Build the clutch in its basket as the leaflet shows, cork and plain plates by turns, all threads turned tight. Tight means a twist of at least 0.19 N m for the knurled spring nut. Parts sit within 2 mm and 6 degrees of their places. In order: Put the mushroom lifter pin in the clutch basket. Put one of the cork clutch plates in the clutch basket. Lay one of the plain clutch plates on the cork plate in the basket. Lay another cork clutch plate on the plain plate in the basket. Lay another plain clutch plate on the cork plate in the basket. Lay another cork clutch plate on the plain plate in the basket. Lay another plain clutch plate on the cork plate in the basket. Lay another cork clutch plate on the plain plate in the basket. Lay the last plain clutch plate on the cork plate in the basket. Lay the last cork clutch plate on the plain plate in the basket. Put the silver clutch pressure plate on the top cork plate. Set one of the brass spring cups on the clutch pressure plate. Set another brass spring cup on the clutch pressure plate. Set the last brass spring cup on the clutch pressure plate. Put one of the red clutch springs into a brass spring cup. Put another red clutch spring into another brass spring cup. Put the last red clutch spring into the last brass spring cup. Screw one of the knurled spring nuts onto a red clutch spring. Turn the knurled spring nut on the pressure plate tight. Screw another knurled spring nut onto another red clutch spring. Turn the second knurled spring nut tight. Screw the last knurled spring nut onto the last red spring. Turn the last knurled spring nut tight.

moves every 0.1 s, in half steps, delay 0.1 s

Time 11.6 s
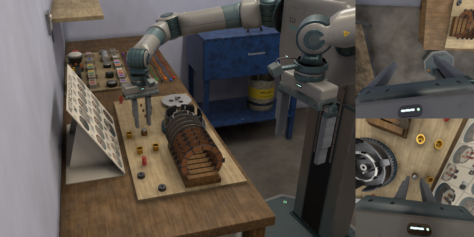C528 R469677575501600500408500460035e497601655 L573622442500600500460500592128e652531420

R503518500
hold
hold
hold
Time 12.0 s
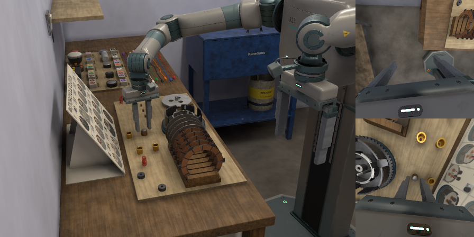C528 R469680574500600500408500460035e497603654 L573622442500600500460500592128e652531420

R501498502498500501464
hold
hold
hold
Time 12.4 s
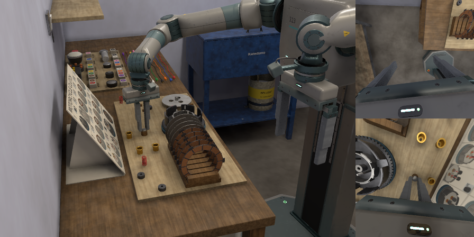C528 R469680574500600499408500460018e497603655 L573622442500600500460500592128e652531420

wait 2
R501486502
R501470502
R501436502
R503408503
R512384506500506500500
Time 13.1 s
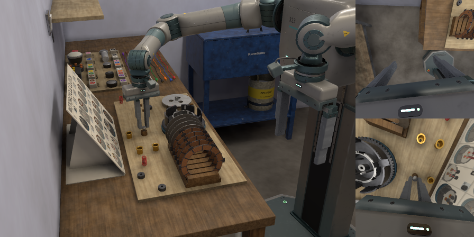C528 R469675574500600499408499460018e497599656 L573622443500600500460500592128e652531420

R527378511502512499500
R552404520502526499500
R574440525502536499500
R592474531502546499500
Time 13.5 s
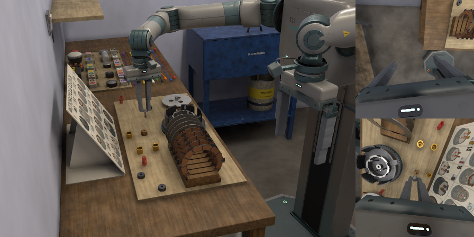C528 R474657576500600499405499468018e497592660 L573622442500600500460500592128e652531420

R598490531500548500500
R601498532500550497500
R601500532500550497500
R599500530500550497500
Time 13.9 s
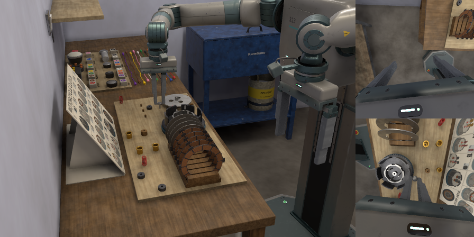C528 R489655581499600500400499495018e500593666 L573621443500600500460500592128e652531420

R596502530500548500500
R584516527500542500500
R567534523499534498500e511518517
R545546515500522497500e507522512
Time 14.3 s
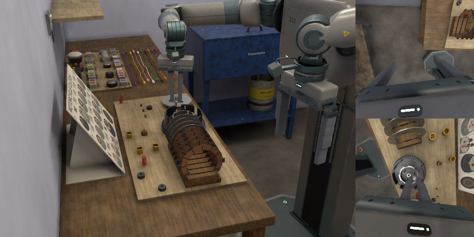C528 R504656585499600500402499521018e502595671 L573622443500600500460500592128e652531420

R523544507
R508528504
hold
hold
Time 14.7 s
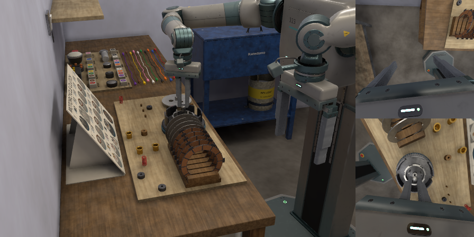C528 R508663587500600500404500528018e502598671 L573622443500600500460500592128e652532420

hold
hold
R501500502
R503504500
R503508500
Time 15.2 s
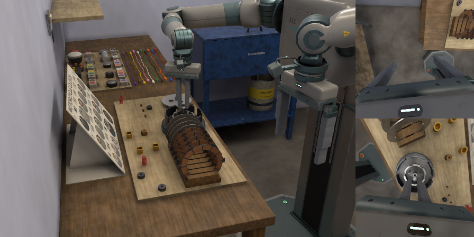C528 R508664587500600500404500528018e503598671 L573622443500600500460500592128e652532420

R503510500
R501512502
R501512502
R501514502
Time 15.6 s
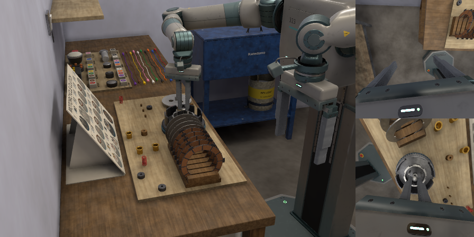C528 R508666586500600500404500528018e503599671 L573622443500600500460500592128e652532420

R501514502
R501514502
R501514502
R501512502
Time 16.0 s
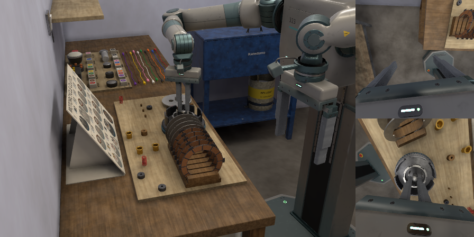C528 R508668586500600500404500528018e503600671 L573622443500600500460500592128e652532420

R501514502
R501512502
R501514502
R501514502
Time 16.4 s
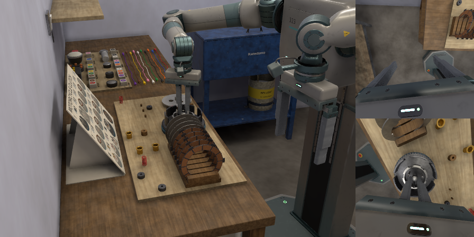C528 R508670586500600500404500528018e503601671 L573622443500600500460500592128e652532420

R501514502
R501510502
R501506502
hold
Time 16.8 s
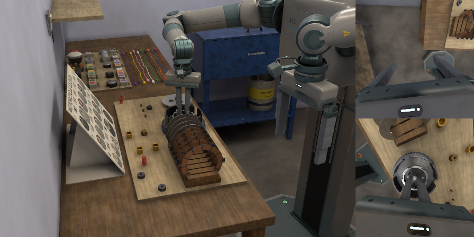C528 R508672586500600500404500528018e503602671 L573622443500600500460500592128e652532420

hold
R501502502500500500510
R501502502500500500507
hold
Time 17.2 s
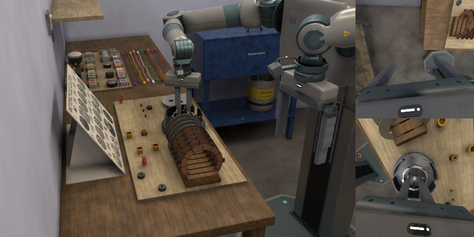C528 R508673586500600500404500528025e503603671 L573622443500600500460500592128e652532420

hold
R503490500
R503478500
R501454502
R500426500
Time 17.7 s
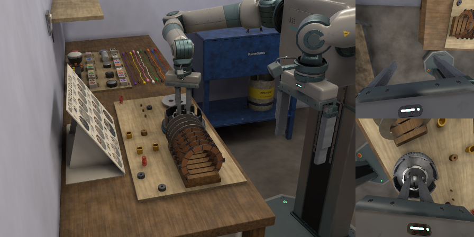C528 R508671586500600500404500528025e503601671 L573622443500600500460500592128e652532420

R501402489500506500500e483448485
R504386471500516500500
R509390444500528500500
R511408422500538500500
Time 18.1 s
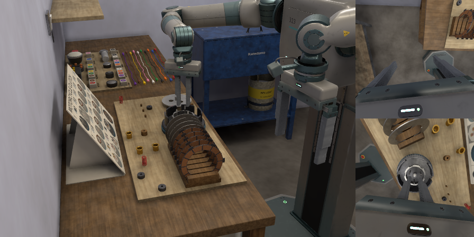C528 R508656584500600500405500532025e500593667 L573621443500600500460500592128e652532420

R511430406500544500491
R512448400500548500500
R513462399500548500500
R512474400500550500500
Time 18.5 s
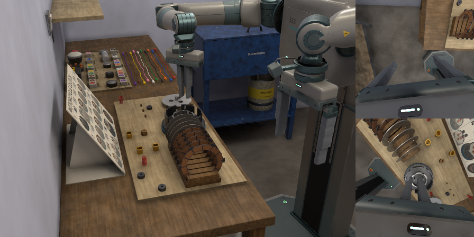C528 R510644569500600500416500555016e494589649 L573622442500600500460500592128e652532420

R512484400500550500500
R512492400498550501500e488492391
R512496397498548501500e493494393
R512498397498548501500e497494394
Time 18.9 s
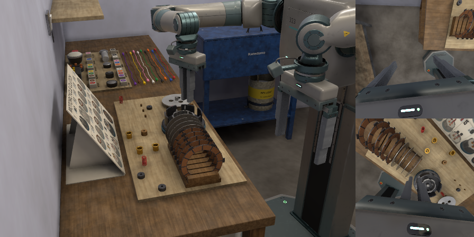C528 R511642552500600500435500576016e491587631 L573622442500600500460500592128e652531420

R512498400498548501500
R512498400498548501500
R510502404498548501500
R509512410497544500500
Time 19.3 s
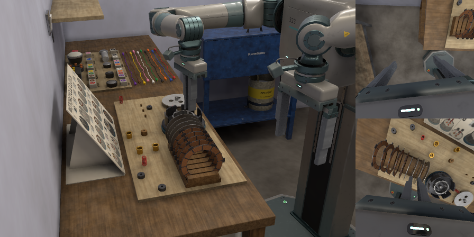C528 R513642535500600500458499591016e491587614 L573622442500600500460500592128e652532420

R507522430497536500500
R506530457
R502528480498510501500
R502518496
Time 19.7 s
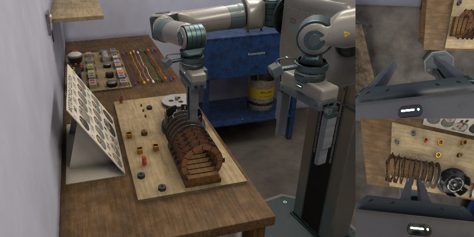C528 R514645523500600500476500597016e493589605 L573622442500600500460500592128e652532420

hold
hold
R501498502500500500500
hold
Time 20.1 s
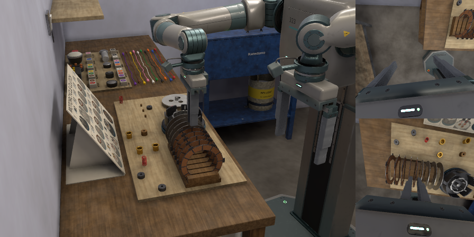C528 R514647523500600500476500597016e493590605 L573622442500600500460500592128e652532420

hold
R501506502
R501514502
R501526502
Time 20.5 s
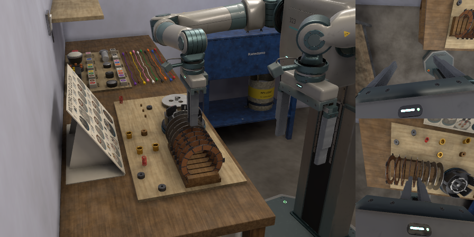C528 R514648523500600500476500597016e493591605 L573622442500600500460500592128e652532420

R500532503
R500534503
R501528504
R503518503
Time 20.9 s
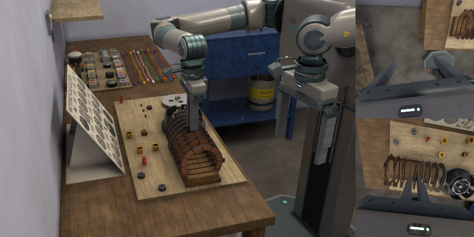C528 R514653523500600500476500597016e493594605 L573622442500600500460500592128e652532420

hold
R501502502
hold
R501498502500500500484
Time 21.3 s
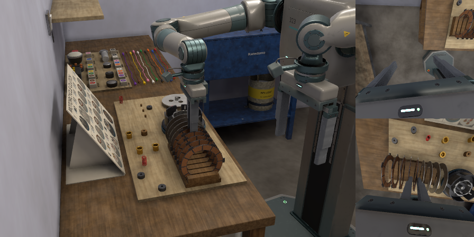C528 R514655523500600500476500597016e494595605 L573622442500600500460500592128e652532420

hold
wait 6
R501498504
hold
hold
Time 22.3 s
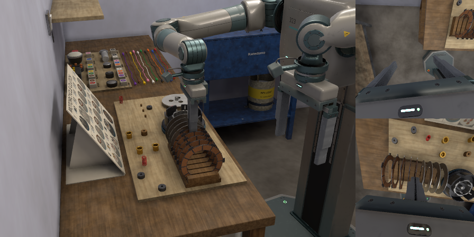C528 R514655523500600500476500597003e494595605 L573622442500600500460500592128e652532420

R501486504
R500470503
R500446503
R499428506497500500500
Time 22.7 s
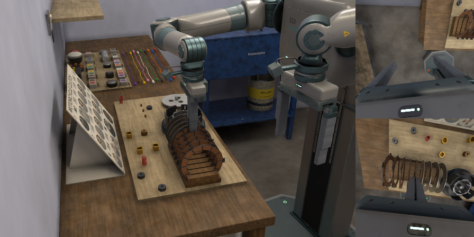C528 R514651523500600500476500597003e493592605 L573622442500600500460500592128e652532420

R496408514491496495500
R491396523481494490500
R484382534472490484500
R480376539466486481500
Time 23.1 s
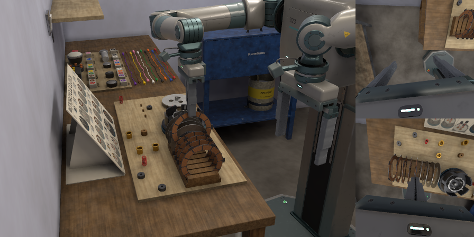C528 R513636525504600492474509596003e492586612 L573622442500600500460500592128e652532420

R478378549462484479500
R478394559460484479500
R479432582460486479500
R482470605460486479500
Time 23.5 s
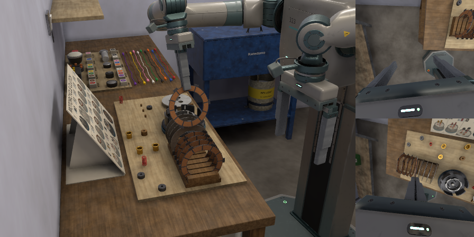C528 R509618534517594471468533589003e491585633 L573622442500600500460500592128e652532420

R484500624461484478500
R485516631461484478500
R485522631461484478500
R487526629461484478500
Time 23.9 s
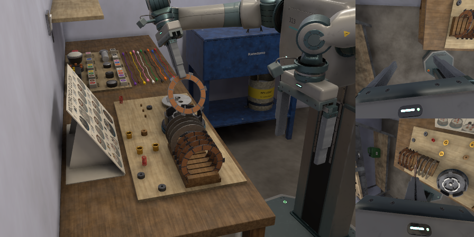C528 R506619554532582453467556576003e499597663 L573621443500600500460500592128e652532420

R487530629461484478500
R487532627461484478500
R486536625460484479500
R488538621460484479500
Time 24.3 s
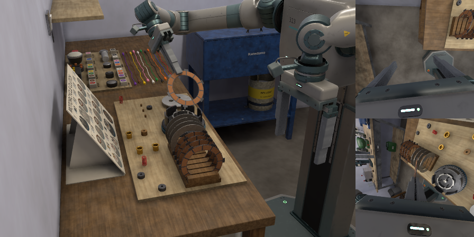C528 R504624575546565440469575558003e513605686 L573621443500600500460500592128e652532420

R487552611460484479500
R489566597461484480500
R488590571464486481500
R489608547468486482500
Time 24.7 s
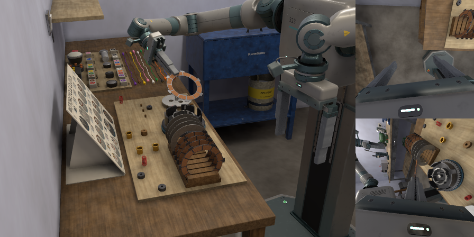C528 R501635592558544432475590537003e524611696 L573621443500600500460500592128e652532420

R489616524472488484500e502570467
R492610509477490488500e497570458
R495588504482494491500
R498560501488496494500
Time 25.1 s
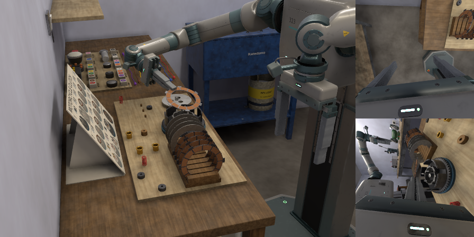C528 R499653595565529430481596521003e524622691 L573622443500600500460500592128e652532420

R501532502
hold
hold
R502500499
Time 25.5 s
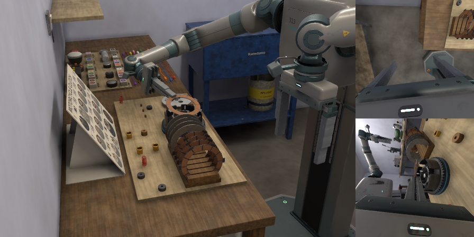C528 R499657595566526430482597519003e524625690 L573621443500600500460500592128e652532420

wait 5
R502498499
hold
hold
R503504500
R503512500
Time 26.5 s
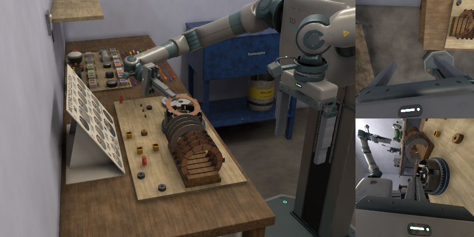C528 R499657595566526430482597519003e524625689 L573621443500600500460500592128e652532420

R503520500
R503524500499498498500
R503524500
R502524499
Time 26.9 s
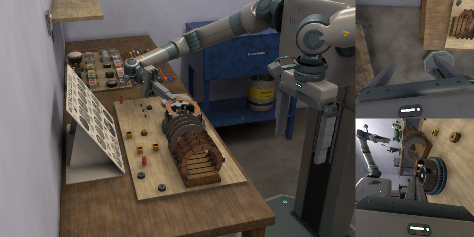C528 R499661595567525430483597518003e524627688 L573621443500600500460500592128e652532420

R502524499
R503520500501500502500
R503514500
R501506502501500502510
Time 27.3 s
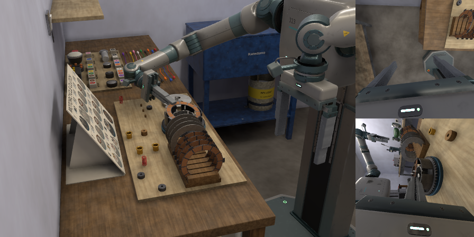C528 R499665595567526430482597519003e524629687 L573621443500600500460500592128e652532420

R501500502500500500507
hold
hold
hold
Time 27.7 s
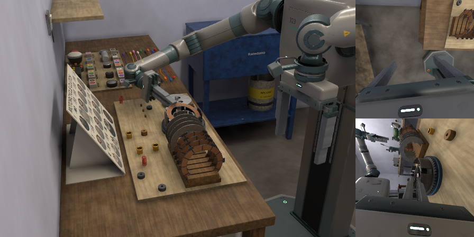C528 R499665595567526430483597519009e524629687 L573621443500600500460500592128e652532420

hold
R494496508
R485490517
R477476526
R476458527
R483430514504502505500
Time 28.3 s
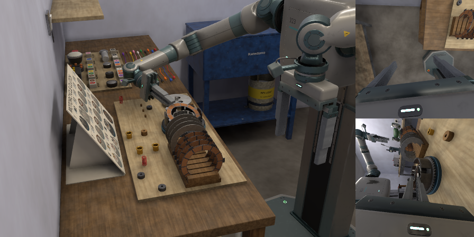C528 R497663597567526430483597519010e523627687 L573622443500600500460500592128e652532420

R493412498512506508500
R502416477524510514500
R510440461532512518506
R514464450538514521500
